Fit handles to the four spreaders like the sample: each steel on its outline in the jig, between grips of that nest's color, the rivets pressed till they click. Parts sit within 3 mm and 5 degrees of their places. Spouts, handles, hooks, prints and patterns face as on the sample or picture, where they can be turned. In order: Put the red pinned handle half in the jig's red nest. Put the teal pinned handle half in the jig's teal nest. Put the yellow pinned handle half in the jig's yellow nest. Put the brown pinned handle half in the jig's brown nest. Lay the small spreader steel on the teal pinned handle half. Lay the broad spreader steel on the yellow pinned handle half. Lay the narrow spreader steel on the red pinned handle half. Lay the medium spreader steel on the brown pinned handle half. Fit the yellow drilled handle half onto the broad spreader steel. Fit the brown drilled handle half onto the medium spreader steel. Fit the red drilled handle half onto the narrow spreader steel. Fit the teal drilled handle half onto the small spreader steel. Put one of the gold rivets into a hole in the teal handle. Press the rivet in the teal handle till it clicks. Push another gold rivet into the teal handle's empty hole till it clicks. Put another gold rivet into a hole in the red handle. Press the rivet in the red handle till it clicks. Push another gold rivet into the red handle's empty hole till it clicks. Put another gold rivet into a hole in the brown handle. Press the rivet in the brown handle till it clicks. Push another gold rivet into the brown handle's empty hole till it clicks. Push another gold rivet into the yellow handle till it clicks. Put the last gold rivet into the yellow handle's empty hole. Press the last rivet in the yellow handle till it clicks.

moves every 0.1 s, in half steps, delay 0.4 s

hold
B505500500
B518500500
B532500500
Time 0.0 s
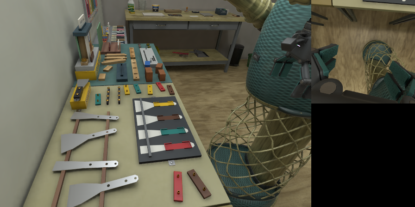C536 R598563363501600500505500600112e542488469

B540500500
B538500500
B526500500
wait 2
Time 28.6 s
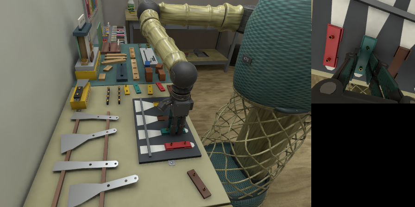C536 R523622378500600500483500598025e490539491

hold
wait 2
R500500500500500500510
R500500500500500500507
hold
hold
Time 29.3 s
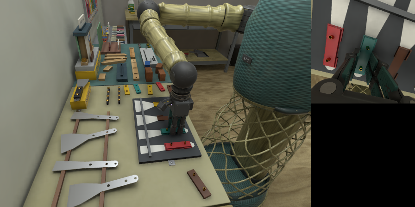C536 R523622378500600500483500598025e490539492

R500498500
R500484500
R496470505500500500504
R483466525500504500500
R463470550500512500500
R443482577500532500500e501492591
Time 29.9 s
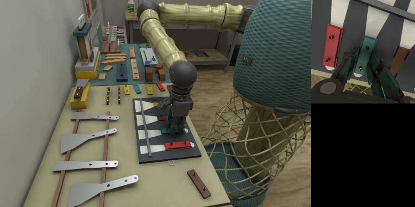C536 R523622378500600500483500598032e490539492

R429492594500550500500e506498607
R423498602500560500500e511500617
R423500602500564500500
R424500601500566500500
R424498601500566500500
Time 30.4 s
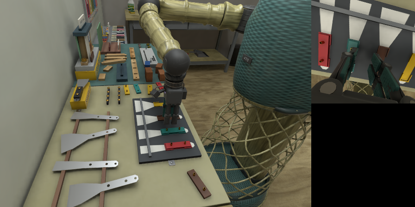C536 R515615388500600500495500600036e490534504

R423498602500566500500e529502595
R424500603501566498500e531506589
R424502603503564500500e534504589
R424500601502564501500e534504579
R429500594502558501500
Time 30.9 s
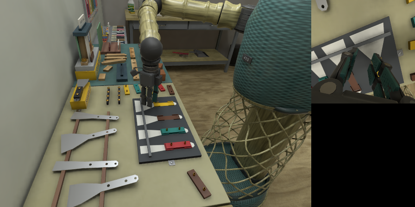C536 R494615416500600499552501585036e495533535

R435502587500550500500
R445508571500534500500
R457514553502516501500
R476518530502506501500
R490520512
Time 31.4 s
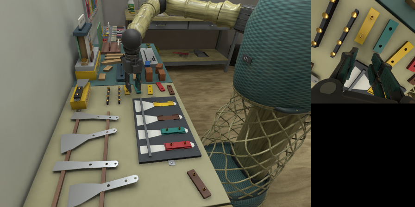C536 R471615447500600500593500536036e506534562

R497512503
R500504500
hold
hold
R503512497500500500497e498510499
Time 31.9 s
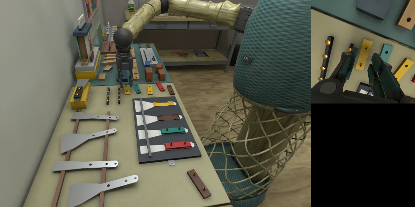C536 R463619457501600500597499524036e509536566

R504524498500500500497e498518499
R504528498
R501522498
R501512498
R500502500500500500484
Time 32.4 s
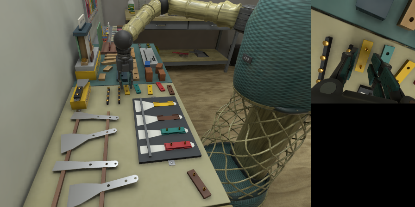C536 R463621457500600500597500524033e509537566

hold
hold
hold
R501496498
R501480498
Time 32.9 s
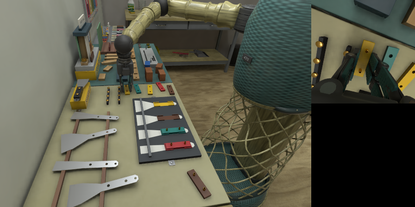C536 R463625457500600500597500524025e508539565

R505462497502498501500
R527452483502486501500
R550456466500470500500
R566472453500448500500e491490482
R577488449501430498500e488500480
R581498447501422498500
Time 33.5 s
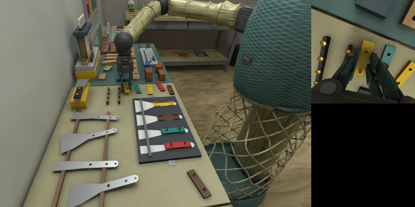C536 R465620456500600500597500526025e508536565

R581500444498420499500
R582500443498420499500
R582500446501420498500e478500454
R581500447501420498500e478502451
R581504447501422498500e477502446
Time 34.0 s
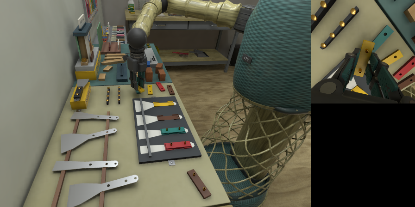C536 R482615445499600501572500570025e506534561

R573510451500438500500
R561518459498458499500
R538522474498478499500
R519524489500492500500
R505514497
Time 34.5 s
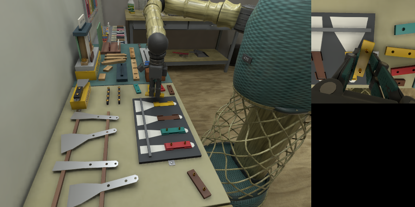C536 R504615430500600500504500600025e500533548

hold
hold
hold
hold
hold
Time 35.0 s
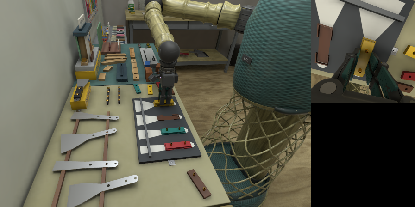C536 R514620424500600500483500599025e497535540

R500500500
R499500502
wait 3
R501500498
R501504498
R502508501
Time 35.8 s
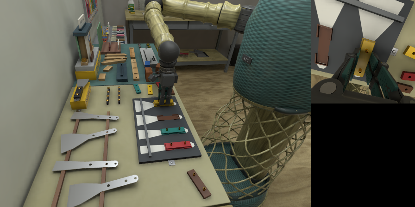C536 R513620424499600500483500599025e497535541

R502510501
R500510500
R501510498
R501508498
R500500500
hold
R500500500500500500500
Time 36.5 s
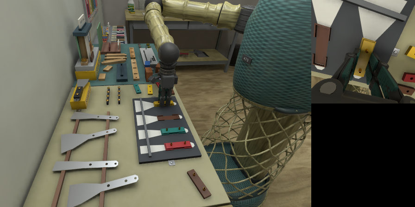C536 R513622424500600500483500599025e497536540

hold
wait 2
R501500498500500500510
R501500498500500500507
hold
R500488500
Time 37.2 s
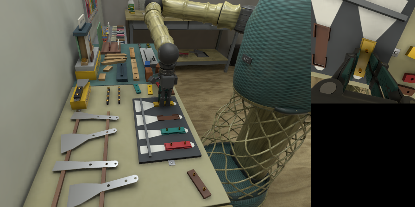C536 R513622424500600500483500599025e497536541

R501472498
R506464474500504500500
R514466442500508500500
R521478407500522500504e474494407
R527490383500540500500e473504378
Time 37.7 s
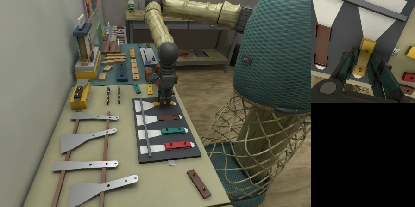C536 R513621424500600500483500599035e497536541

R530498373500550500500e477506363
R529500372500554500500e485504362
R529500372499556502500e493508366
R530500370499558502500e501510365
R530500370497558500500e507508373
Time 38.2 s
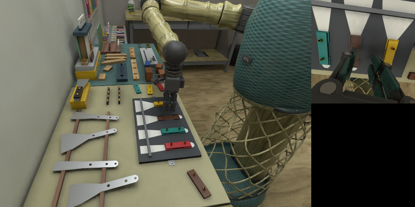C536 R518615402500600500505500600036e492533521

R529502372497556500500e516506372
R529500372499556502500e522510374
R529500372499556502500
R528500376497554500500
R527502383496548502500
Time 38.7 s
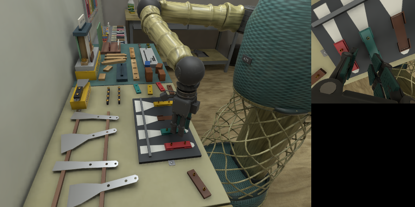C536 R527615364500600501560499580036e492534477

R522506402497534503500
R517514421499520502500
R509520448
R502522476
R498514493
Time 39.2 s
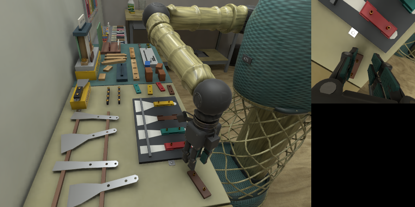C536 R535615332500600501589499546036e502537445

R500506500
hold
hold
R500514500500500500497
R501526498
